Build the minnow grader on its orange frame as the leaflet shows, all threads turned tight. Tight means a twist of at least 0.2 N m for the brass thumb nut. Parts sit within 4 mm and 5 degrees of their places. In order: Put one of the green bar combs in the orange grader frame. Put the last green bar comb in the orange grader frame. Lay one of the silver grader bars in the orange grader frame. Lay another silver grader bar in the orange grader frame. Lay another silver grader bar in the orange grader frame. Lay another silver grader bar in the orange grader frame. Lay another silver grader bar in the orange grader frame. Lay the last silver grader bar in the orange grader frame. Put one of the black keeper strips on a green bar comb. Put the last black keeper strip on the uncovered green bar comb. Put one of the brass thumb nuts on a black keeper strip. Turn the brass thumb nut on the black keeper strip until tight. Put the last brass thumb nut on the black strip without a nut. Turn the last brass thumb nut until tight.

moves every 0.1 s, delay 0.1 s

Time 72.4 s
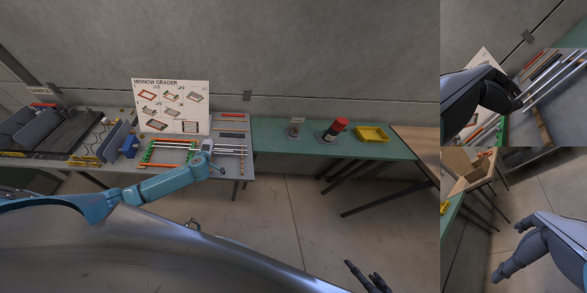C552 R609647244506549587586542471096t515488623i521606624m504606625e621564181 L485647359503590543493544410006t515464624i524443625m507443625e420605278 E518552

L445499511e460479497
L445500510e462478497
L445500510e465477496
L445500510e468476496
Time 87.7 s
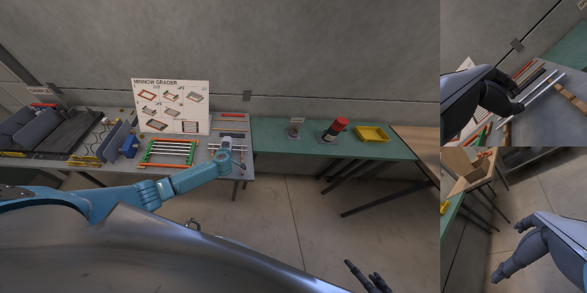C552 R609647244506549587586542471096t515488623i521606624m504606625e621564181 L510651365503590544493544411019t515470625i524437626m506436625e444606284 E518552

hold
L500505506
L501510511500499499500
L501515511
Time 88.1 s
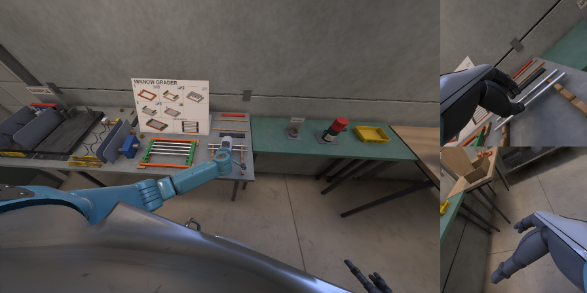C552 R609647244506549587586542471096t515488623i521606624m504606625e621564181 L510652367503590544493544411019t515470625i524437626m506436625e445606285 E518552

L500518507499499500500
L500516503
L500511501
L500507500
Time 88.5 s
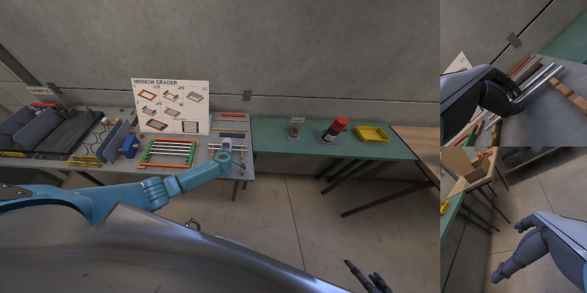C552 R609647244506549587586542471096t515488623i521606624m504606625e621564181 L510659370503590543494543410019t515470625i524437626m506436625e449605286 E518552

hold
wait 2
Lt500495500i500506500m500505500
hold
Lt500495500i500506500m500505500
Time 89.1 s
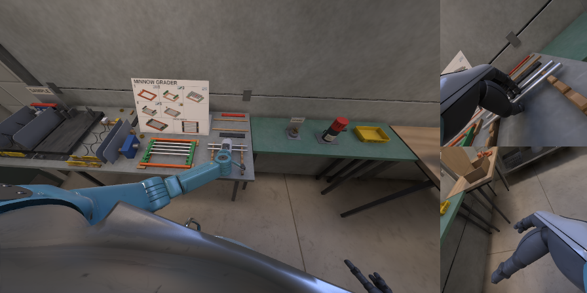C552 R609647244506549587586542471096t515488623i521606624m504606625e621564181 L510660370503590543494543410017t515470625i524437626m506437625e450605286 E518552

Lt500495500i500507500m500505500
Lt500499500i500507500m500505500
Li499501499m500503500
Lt501493498i498504498m500502499
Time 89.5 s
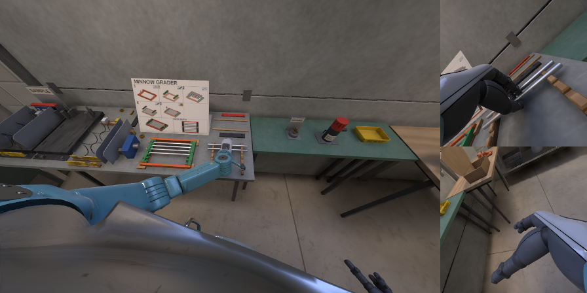C552 R609647244506549587586542471096t515488623i521606624m504606625e621564181 L510660370503590543494544410008t515466625i525444627m506443626e450605286 E518552

Lt502486495i498506497m500503497
Lt502482494i498508497m500505497
Lm500506497
L500495500i498509497
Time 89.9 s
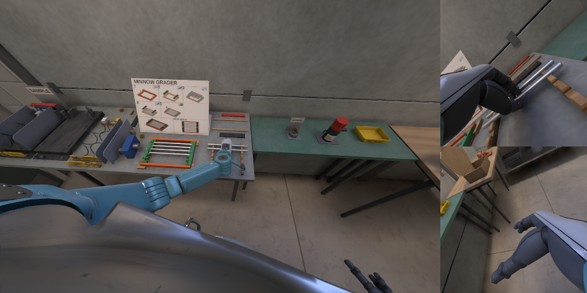C552 R609647244506549587586542471096t515488623i521606624m504606625e621564181 L510660370503590543494543410006t515464624i524444626m506443625e450605286 E518552

L499486500
L490479499t502485495
L475476497
L461478494e455501495
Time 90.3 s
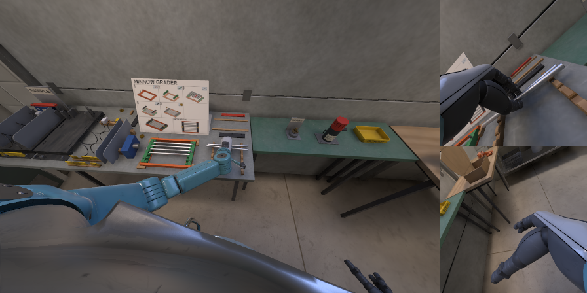C552 R609647244506549587586542471096t515488623i521606624m504606625e621564181 L509655369503590543494543410005t515464624i524444626m507443625e446605285 E518552

L453482492e449498493
L449489492e449495490
L447495492e451492487
L447499491e453489486
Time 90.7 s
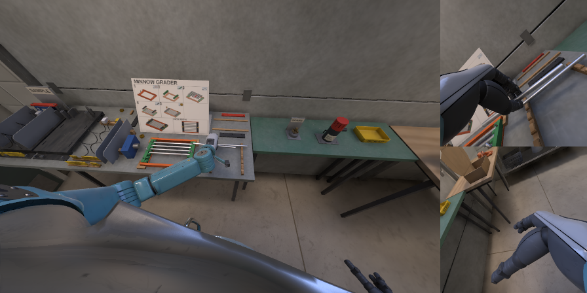C552 R609647244506549587586542471096t515488623i521606624m504606625e621563181 L490647366503590543494543410005t515464624i524444626m507443625e426605282 E518552

L447500491e454486486
L446501492e456482487
L447501492e458479487
L447501492e460477486
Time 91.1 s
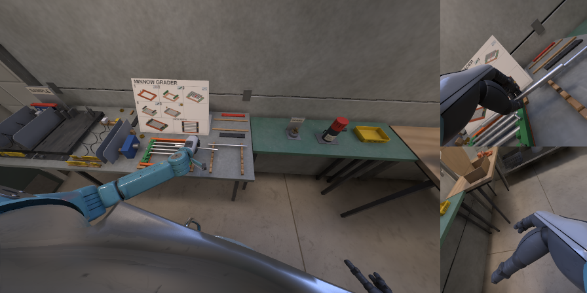C552 R609647244506549587586542471096t515488623i521606624m504606625e621564181 L467647362503590543494543410005t515464624i524444626m507443625e407599276 E518552

L446502491e463475486
L448504492e468475486
L452507492e475478487
L460508494e482484489
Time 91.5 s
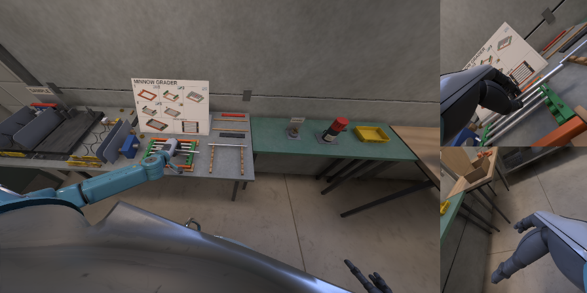C552 R609647244506549587586542471096t515488623i521606624m504606625e621564181 L445648359503590543494543410005t515464624i524444626m507443625e391589270 E518552

L472507496e489490492
L484504497e494495495
L493502498e498498498
L498500500
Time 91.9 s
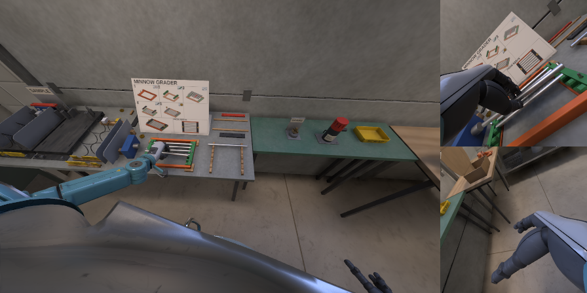C552 R609647244506549587586542471096t515488623i521606624m504606625e621564181 L432651357503590543494543410005t515464624i524444626m507443625e385584267 E518552

hold
hold
L501506500501499500500
L501512499501499499500i498508497m499507496
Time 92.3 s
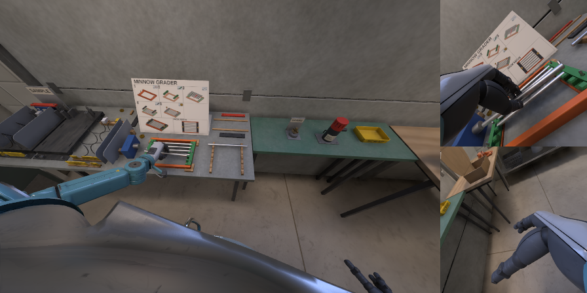C552 R609647244506549587586542471096t515488623i521606624m504606625e621564181 L431651357503590543494544410005t515464624i524444626m507443625e385583267 E518552

L501514499
L501513499
L500511500
L500509500
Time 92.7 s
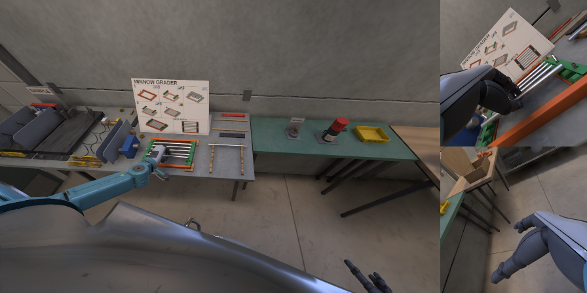C552 R609647244506549587586542471096t515488623i521606624m504606625e621564181 L432657356504590544495544410005t515464624i524444626m506443625e388588265 E518552

L500509500
L500508500
L500505499
L500502499
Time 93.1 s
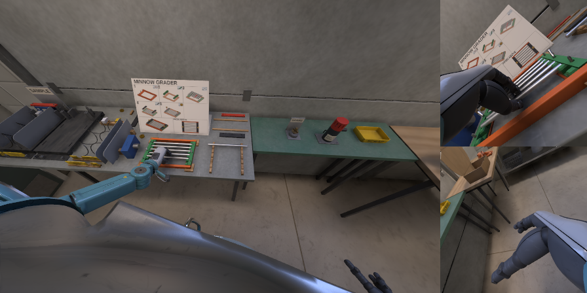C552 R609647244506549587586542471096t515488623i521606624m504606625e621564181 L432660357504590544496544410005t515464624i524444626m506443625e391591264 E518552

hold
hold
hold
hold
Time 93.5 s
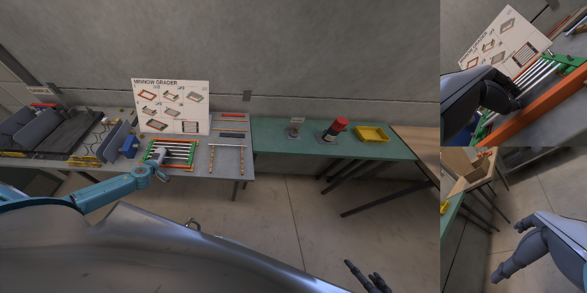C552 R609647244506549587586542471096t515488623i521606624m504606625e621564181 L432661357504590544495544410005t515464624i524444626m506443625e391591264 E518552

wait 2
Lt501490497i499506498m500504498
Lt500498500i500501500m500501500
Lt500501500i500499500m500499500
Lt500501500i500499500m500499500
Lt500502500i499498500m500498500
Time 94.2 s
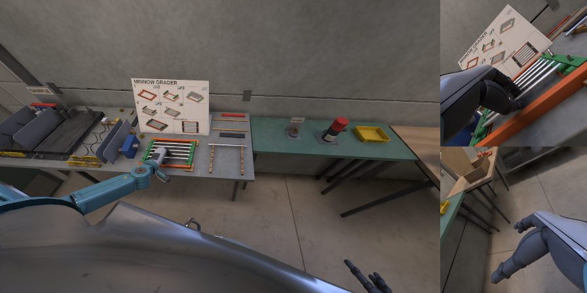C552 R609647244506549587586542471096t515488623i521606624m504606625e621564181 L432661356504590544495544410007t515465625i524443627m507442625e391591264 E518552

Lt500503500i499498500m500498500
Lt500506500i500493499m500495500
Lt500507500i500495499
Lm500497500
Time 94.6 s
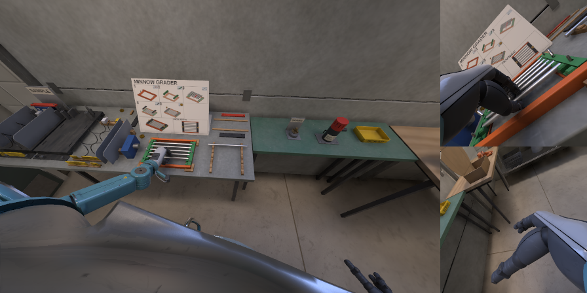C552 R609647244506549587586542471096t515488623i521606624m504606625e621564181 L432660356504590544495544410012t515466624i524440626m507439625e391591264 E518552

Lt500506500
L500499500
L500491499t501506500
L503481500500500499500t501505501
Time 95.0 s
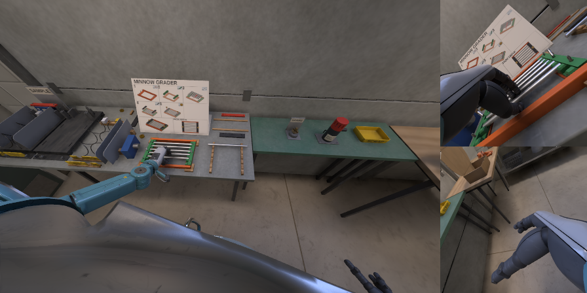C552 R609648244506549587586542471096t515488623i521606624m504606625e621564181 L432660357504590544495544410018t515470624i524437625m507437625e391591264 E518552

L512472503t500501501e490486510
L525472506500500499500t500497500e497492515
L540482509500501499500t500495500e511507516
L550492511500501498500i500501500e525521516
